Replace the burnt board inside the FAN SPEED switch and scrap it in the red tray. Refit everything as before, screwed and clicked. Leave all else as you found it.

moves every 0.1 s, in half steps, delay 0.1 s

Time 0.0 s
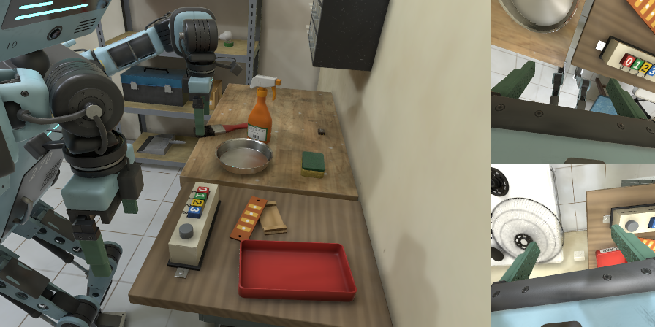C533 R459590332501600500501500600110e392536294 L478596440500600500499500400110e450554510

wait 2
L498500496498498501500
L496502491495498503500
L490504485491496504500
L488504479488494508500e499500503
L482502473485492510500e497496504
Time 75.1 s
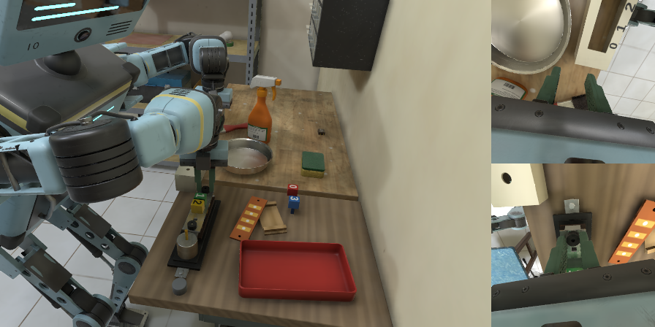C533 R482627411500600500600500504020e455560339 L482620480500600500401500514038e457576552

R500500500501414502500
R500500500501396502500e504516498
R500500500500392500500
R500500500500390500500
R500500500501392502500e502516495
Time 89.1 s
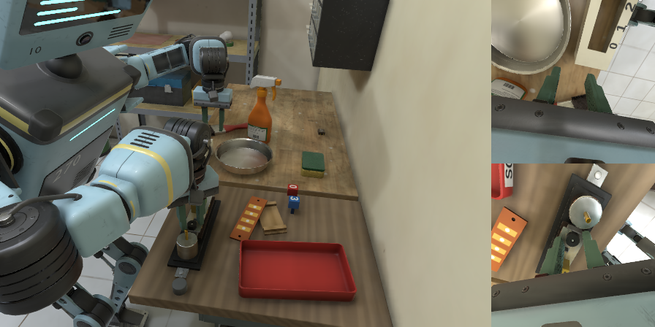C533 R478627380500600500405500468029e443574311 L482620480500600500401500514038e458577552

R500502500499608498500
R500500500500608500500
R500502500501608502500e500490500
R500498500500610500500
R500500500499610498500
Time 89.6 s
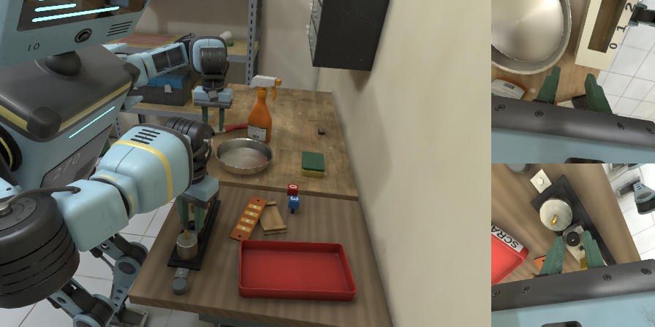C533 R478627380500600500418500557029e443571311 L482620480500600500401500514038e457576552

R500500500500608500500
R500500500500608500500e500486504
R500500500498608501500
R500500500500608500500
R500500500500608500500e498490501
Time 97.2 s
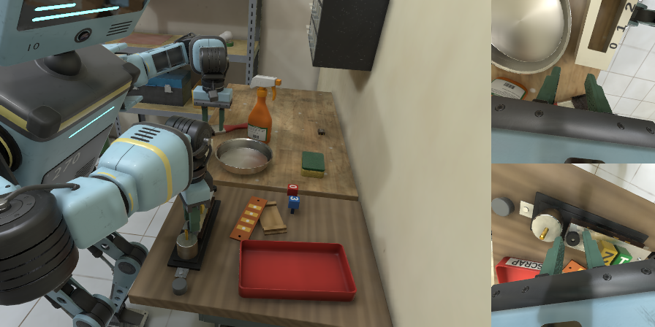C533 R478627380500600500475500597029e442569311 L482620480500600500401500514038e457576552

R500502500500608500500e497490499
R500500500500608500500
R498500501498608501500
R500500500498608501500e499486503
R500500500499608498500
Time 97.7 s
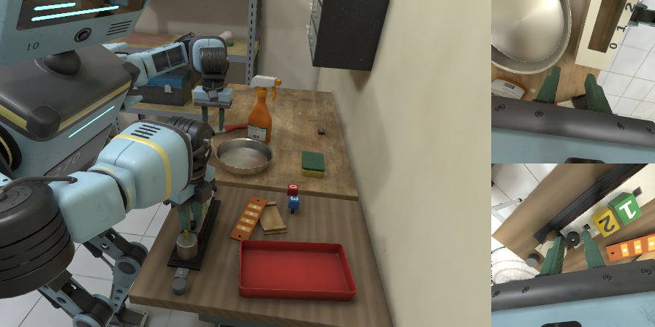C533 R478627380499600500570501571029e442566312 L482620480500600500401500514038e457576552

R500500500499608498500
R500500500500610500500e496484500
R500500500500584500500
R500498500500540500500
hold
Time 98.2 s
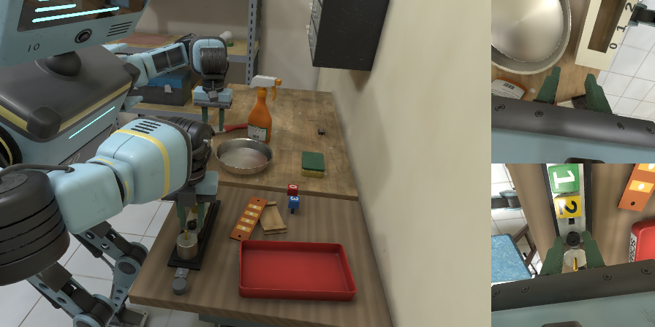C533 R478627380500600500600500491029e441563312 L482620480500600500401500514038e457576552

hold
R500502500500500500487
hold
hold
R500500500
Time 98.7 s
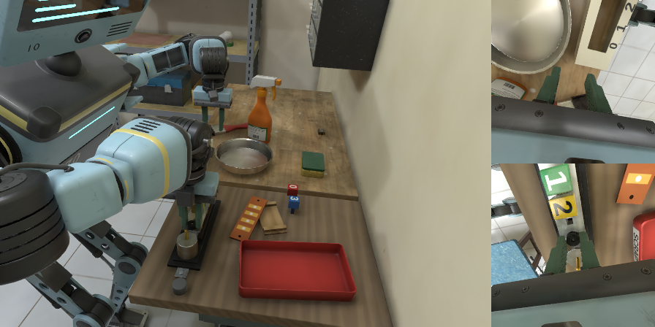C533 R478627380500600501599500489020e441564312 L482620480500600500401500514038e457576552

R500500500500474500500
R500500500500430500495
R500500500500402500500
R500500500500394500500e502508499
R500500500500392500500
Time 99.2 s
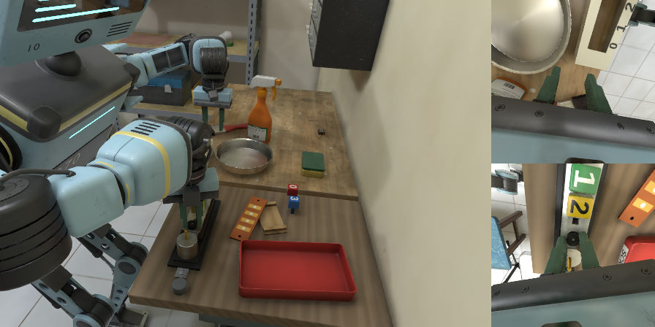C533 R478627380500600500591500542020e442566312 L482620480500600500401500514038e457576552

R500500500501392502500
R500500500501392502500e502510499
R500500500500392500500
R500500500500392500500
R500500500501392502500e503510501
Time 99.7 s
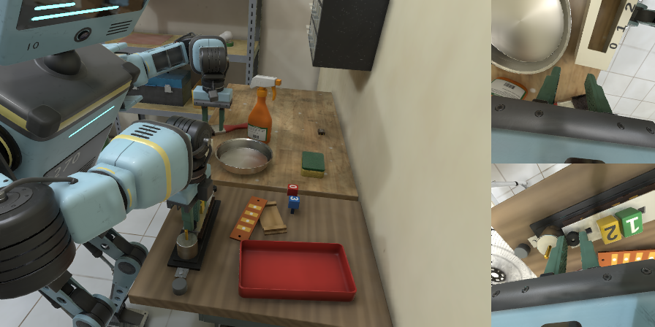C533 R478627380500600500511500599020e442569311 L482620480500600500401500514038e457576552

R500500500501392502500
R500500500500390500500e502508499
R500500500502390499500
R500500500501392502500e501504497
R500500500501392502500
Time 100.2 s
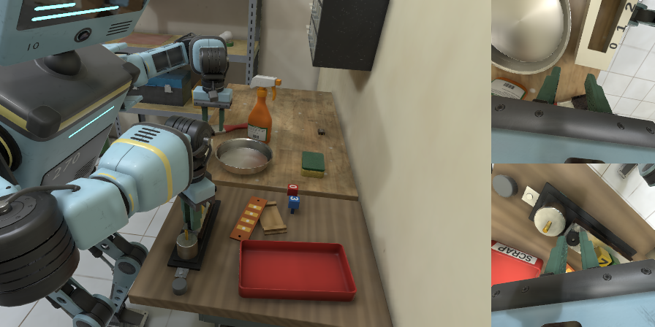C533 R478627380500600500420500560020e443571311 L482620480500600500401500514038e457576552

R500500500500392500500
R500500500500392500500e498506496
R500500500501392502500
R500500500501392502500
R500500500501392502500
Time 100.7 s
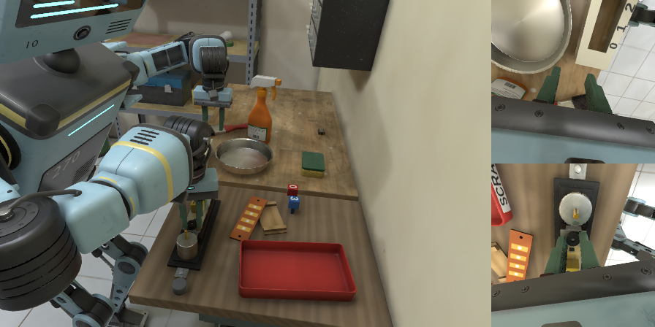C533 R478627380500600500407500463020e443574311 L482620480500600500401500514038e457575552

R500500500500392500500e499502498
R500500500500392500500
R500500500501392502500
R500500500501390502500
R500500500500390500500e499502498
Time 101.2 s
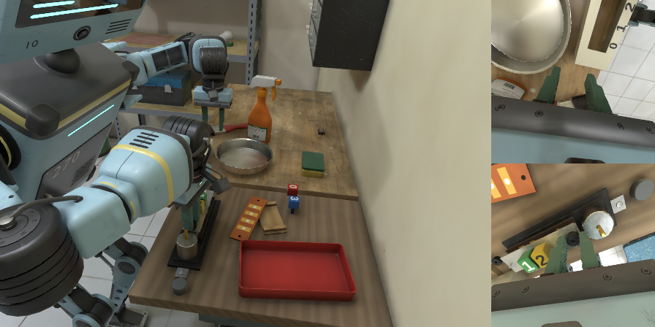C533 R478627380500600500474500404020e443576311 L482620480500600500401500514038e457575552

R500500500502392499500
R500500500501392502500
R500500500501392502500
R500500500502416499500e500502500
R500500500502460499500
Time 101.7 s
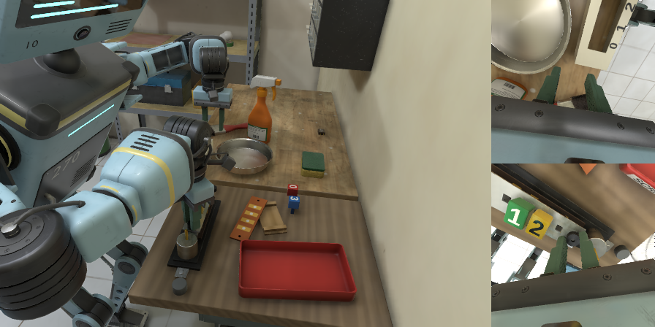C533 R478627380500600500575500434020e443577311 L482620480500600500401500514038e457576552

hold
hold
hold
R500500500500500500510
R500500500500500500509
hold
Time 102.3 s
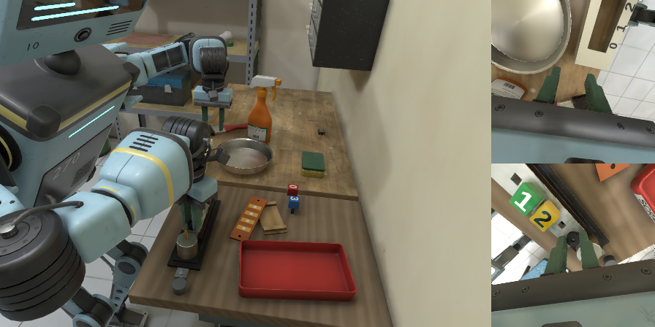C533 R478627380501600500581500441028e443577311 L482620480500600500401500514038e457576552

hold
R500500500500524500500
R500500500500568500500
R500500500500598500500e502494504
R500500500500608500500
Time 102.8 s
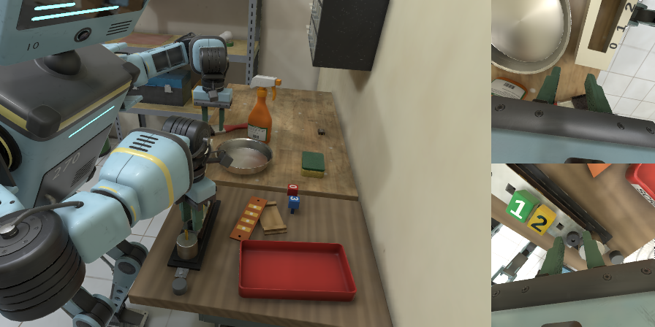C533 R478627380500600500557500418029e443577311 L482620480500600500401500514038e457576552

R500500500500608500500e502492504
R500500500500608500500
R500500500498608501500e502492504
R500498500498608501500
R500500500499608498500e497488499
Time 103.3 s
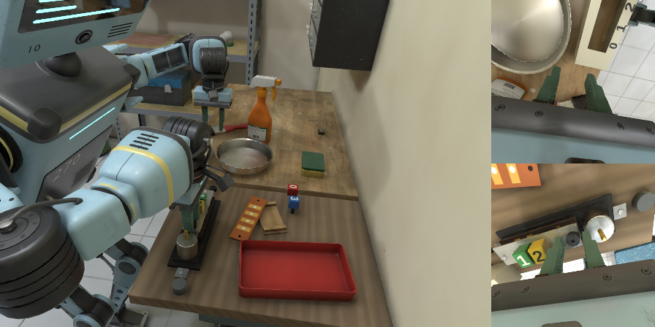C533 R478627380500600500469500405029e443576311 L482620480500600500401500514038e457576552

R500502500499608498500
R500500500500610500500
R498502501500610500500e500494500
R500498500500608500500
R500498500500608500500e497486499
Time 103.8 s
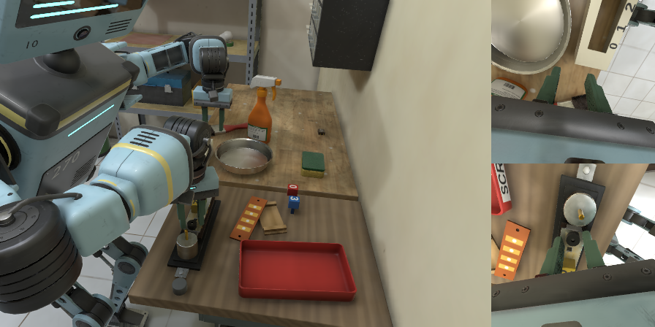C533 R478627380500600500401500488029e443573311 L482620480500600500401500514038e457576552

R500498500500608500500
R500502500498608501500
R500502500498608501500e500492500
R500498500499608498500
R500498500499608498500
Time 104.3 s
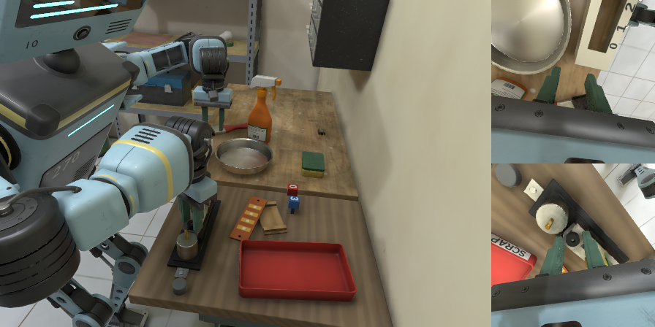C533 R478627380500600500439500579029e443570311 L482620480500600500401500514038e457576552

R500502500500608500500e498490501 Le498500501
R500502500500608500500
R500498500500608500500
R500498500500608500500e499488503
R500500500500610500500
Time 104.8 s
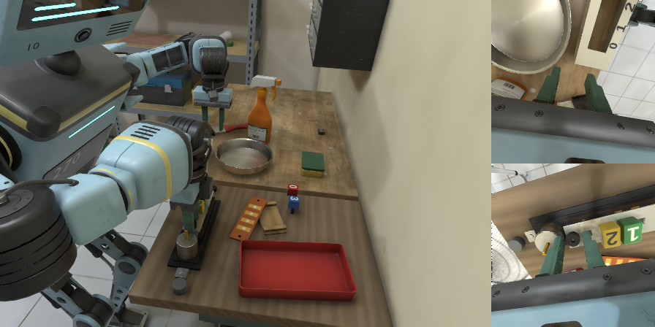C533 R478627380500600500536500593029e442568311 L482620480500600500401500514038e457575552

R500500500499608498500e499488503
R500502500499608498500
R500500500500608500500e496482502
R500500500500608500500
R500498500500584500500
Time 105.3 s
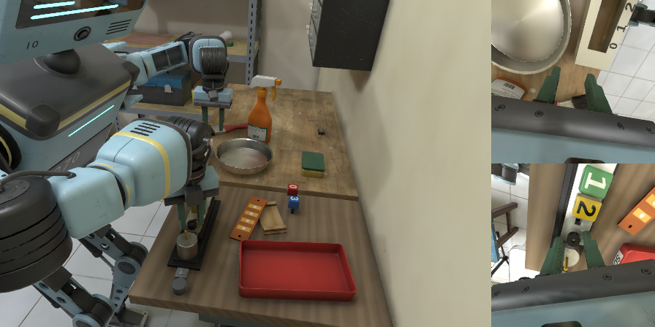C533 R478627380500600500598500517029e442564312 L482620480500600500401500514038e457576552

R500498500500540500500
hold
hold
R501500502500500500487
hold
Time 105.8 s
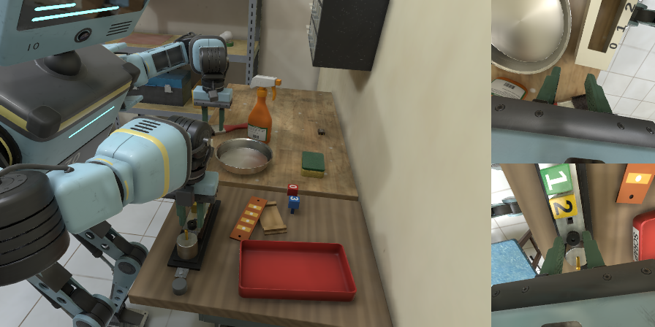C533 R478626380500600500599500489029e442564312 L482620480500600500401500514038e457576552

hold
hold
R500500500500474500500
R500500500500432500495
R500500500500402500500e501510497
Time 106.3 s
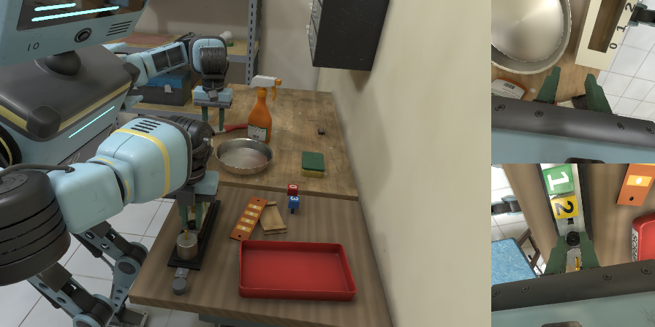C533 R478626380500600500600500497020e442564312 L482620480500600500401500514038e457576552

R500500500500392500500
R500500500501392502500e501510497
R500500500501392502500
R500500500501392502500
R500500500500392500500e503510501
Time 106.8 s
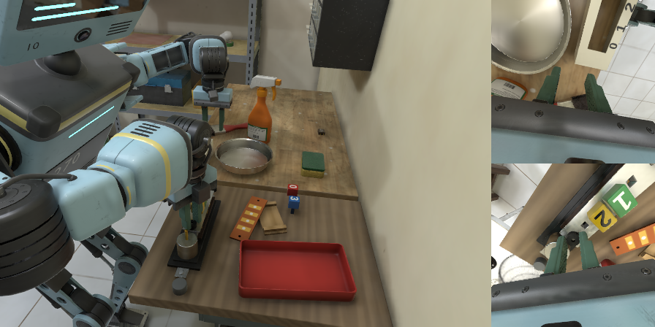C533 R478626380500600500558500581020e442567311 L482620480500600500401500514038e457575552

R500500500500392500500
R500500500501392502500e499504498
R500500500501392502500
R500500500500392500500
R500500500502392499500e501508497
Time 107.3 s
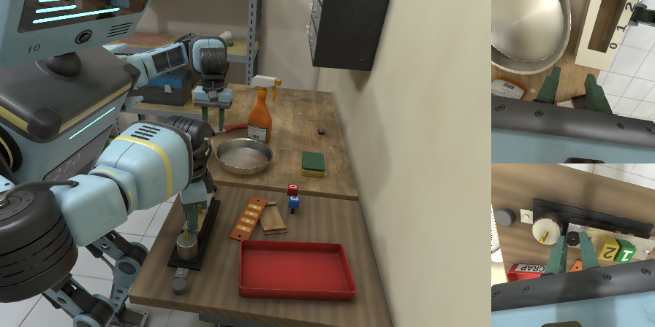C533 R478626380500600500461500592020e443570311 L481620480500600500401500514038e457576552

R500500500501392502500
R500500500501390502500
R500500500501390502500e503508501
R500500500501392502500
R500500500500392500500e500504500
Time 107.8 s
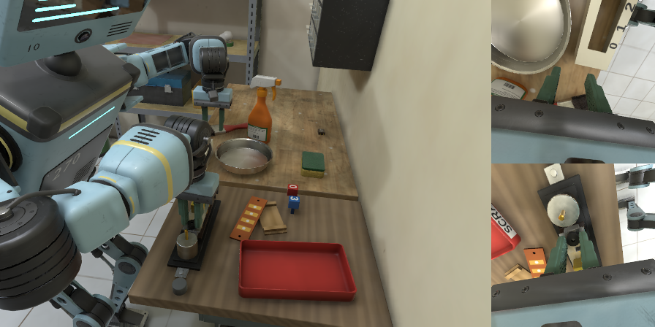C533 R478626380500600500400500503020e443573311 L481620480500600500401500514038e457577552

R500500500502392499500
R500500500503392501500
R500500500501392502500e503510501
R500500500500392500500
R500500500500392500500e500504500
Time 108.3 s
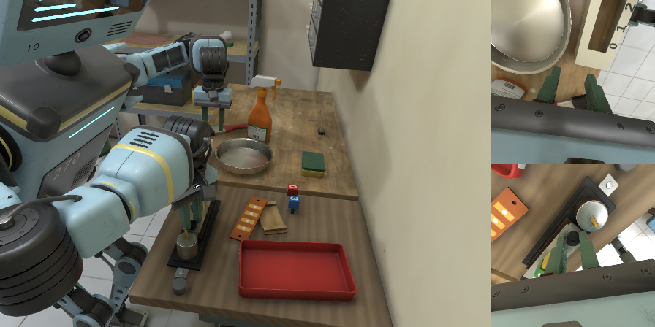C533 R478626380500600500437500422020e443575311 L482620480500600500401500514038e457576552

R500502500500392500500
R500502500500392500500
R500500500500392500500e499504498
R500500500501390502500
R500500500501390502500
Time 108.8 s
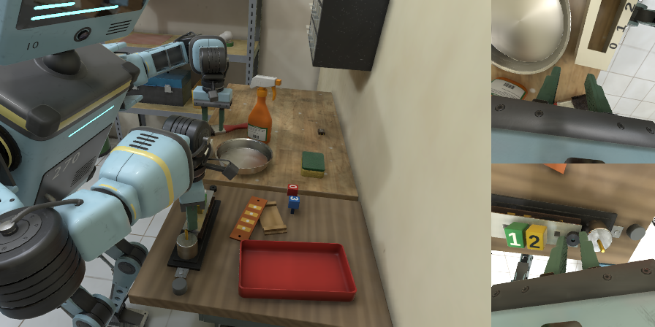C533 R478626380500600500544500410020e443577311 L482620480500600500401500514038e457575552

R500500500500416500500
R500500500500460500500
hold
hold
R500500500500500500510
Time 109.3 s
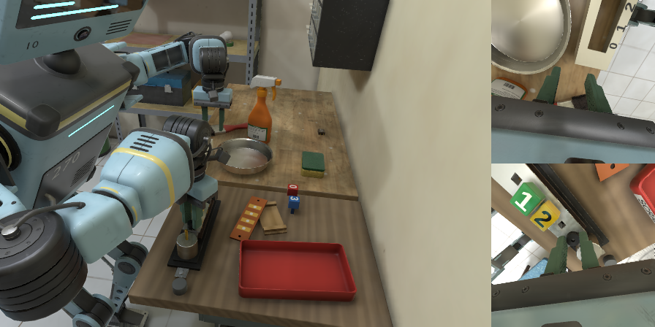C533 R478626380500600500581500441020e443578311 L482620480500600500401500514038e457575552

R500500500500500500509
hold
hold
R500500500500508500500
R500500500500546500500e500494500
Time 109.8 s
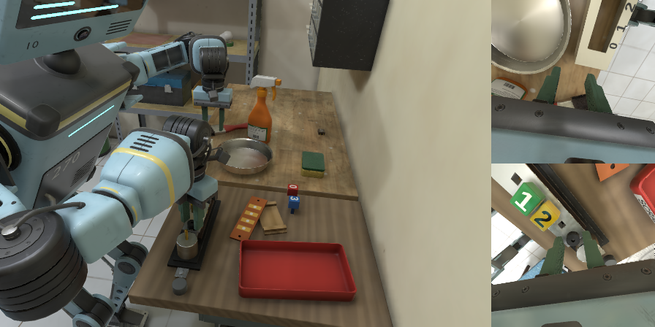C533 R478626380500600500581500441029e443578311 L482620480500600500401500514038e457575552

R500500500500588500500
R500500500500606500500e496488497
R500500500500608500500 Le500502500
R500502500499608498500e501494502
R498502501500608500500
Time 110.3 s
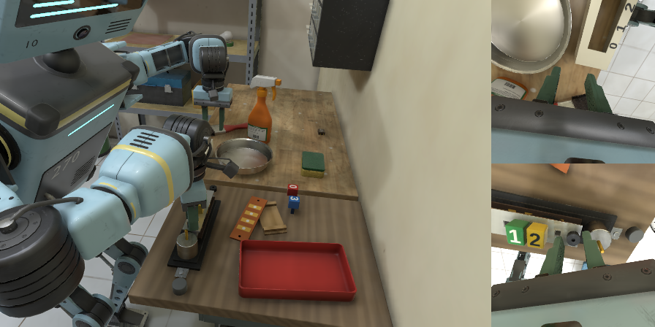C533 R478627380500600500509500400029e443576311 L481621480500600500401500514038e457576552

R500496500499608498500e497486499
R499502498500608500500
R500500500500608500500
R500502500500608500500e501492502
R501498502498608501500
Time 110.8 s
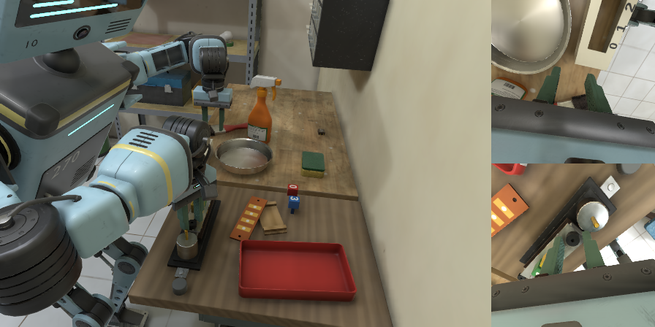C533 R478626380500600500419500441029e443574311 L482620480500600500401500514038e457576552

R500498500498608501500
R500498500499608498500e497488499
R499502498500610500500
R500502500500610500500
R500502500500608500500e500492500
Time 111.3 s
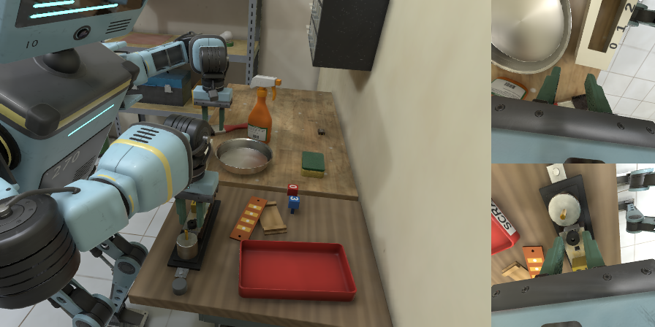C533 R478626380500600500408500539029e443572311 L482620480500600500401500514038e457575552

R500498500499608498500
R500498500500608500500
R500498500500608500500e500488504
R500500500500608500500
R500500500500608500500e499488503
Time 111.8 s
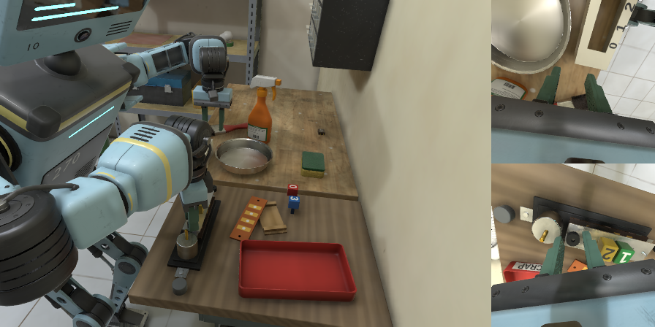C533 R478626380500600500476500597029e442570311 L482620480500600500401500514038e457576552

R500502500500608500500
R500500500500608500500e500488504
R500500500500608500500
R500498500499608498500
R500500500498608501500e500486504
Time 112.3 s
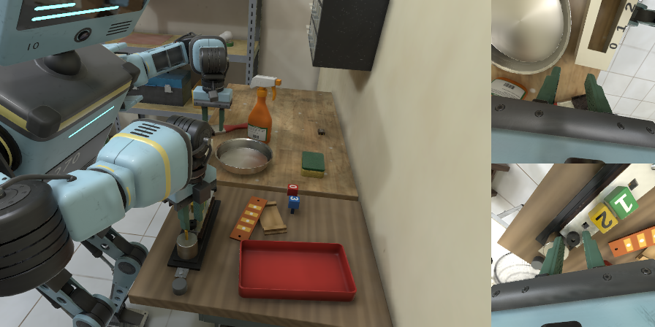C533 R478626380500600500577500564029e442567311 L482620480500600500401500514038e457576552

R500500500500608500500
R500500500499602498500
R500502500500564500500e499490503
R500500500
R500498500500502500500
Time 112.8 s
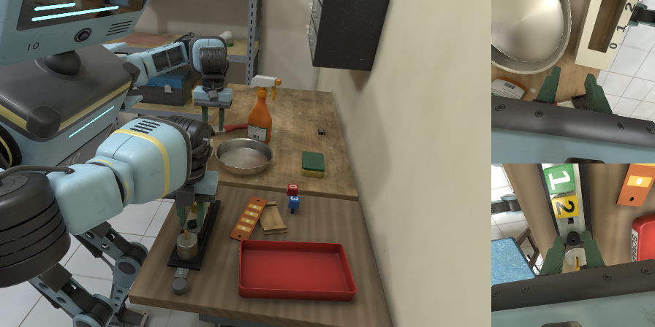C533 R478626380500600500599500489029e441563312 L482620480500600500401500514038e457576552

R500500500500500500487
hold
hold
hold
R500500500500492500500
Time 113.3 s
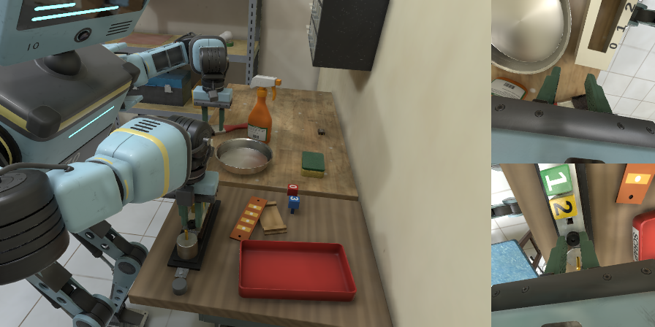C533 R478626380500600501599500489020e441563312 L482620480500600500401500514038e457576552

R500500500500454500495
R500500500500414500500
R500500500500396500500e502510499
R500500500500392500500
R500500500500392500500
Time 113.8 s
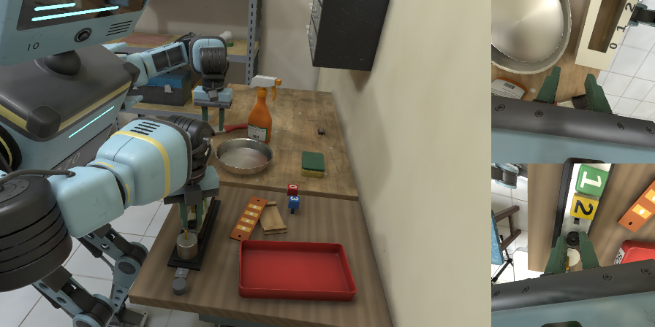C533 R478626380500600500586500551020e442566312 L482620480500600500401500514038e457576552

R500500500501392502500e502510499
R500500500501390502500
R500500500500390500500
R500500500500392500500e503510501
R500500500501392502500
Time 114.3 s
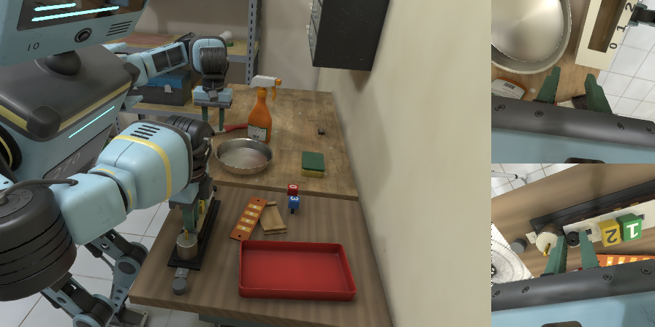C533 R478626380500600500500500600020e442570311 L482620480500600500401500514038e457576552

R500500500501392502500e500506500
R500500500500392500500
R500500500502392499500
R500500500503392501500e498506496
R500500500501392502500
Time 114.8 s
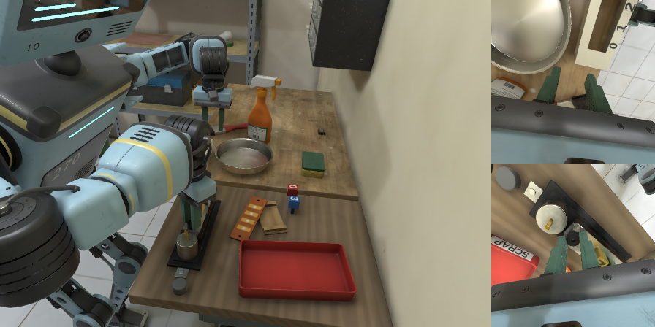C533 R478626380500600500415500552020e443572311 L482620480500600500401500514038e457576552

R500500500500392500500
R500500500500392500500
R500500500500392500500e500502500
R500500500500392500500
R500500500501390502500
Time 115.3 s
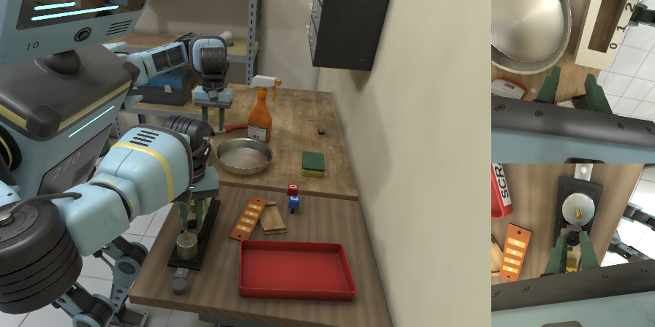C533 R478626380501600500407500463020e443574311 L482620480500600500401500514038e457575552

R500500500501390502500
R500500500500392500500e499502498
R500500500500392500500
R500500500500392500500
R500500500501392502500
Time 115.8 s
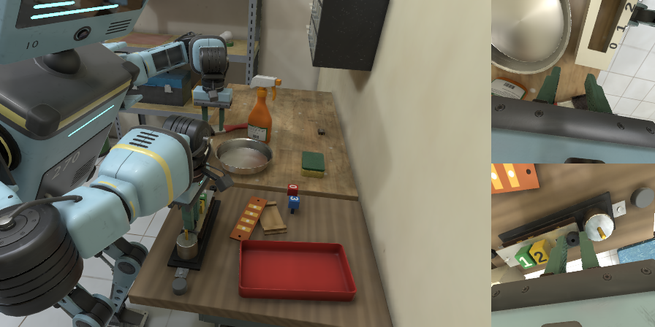C533 R478626380500600500484500401020e443575311 L482620480500600500401500514038e457575552

R500500500501392502500e499502498
R500500500500392500500
R498500501502398499500
R498498501500436500500
R500496500
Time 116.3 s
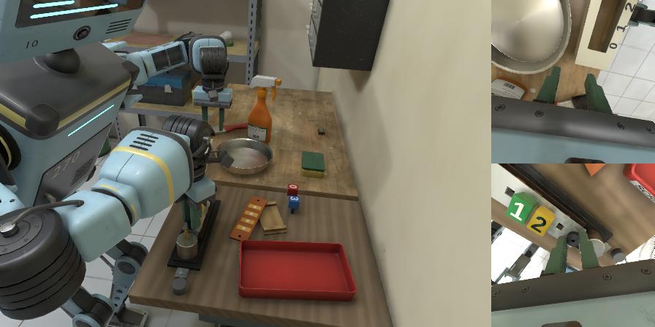C533 R478626380500600500578500438020e443578311 L482620480500600500401500514038e457575552

hold
R500498500
R500498500
hold
R500496500
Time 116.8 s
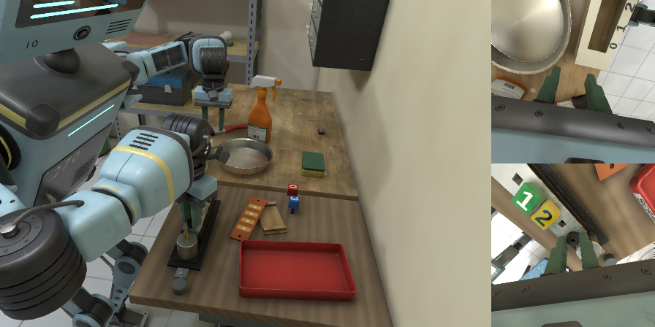C533 R478625380500600500581500441020e443577311 L482620480500600500401500514038e457575552

R500484500
R500466500500502500500
R497450493500514500500
R489442483500528500500e485464487 Le499500498
R475454461501534502500e468472467
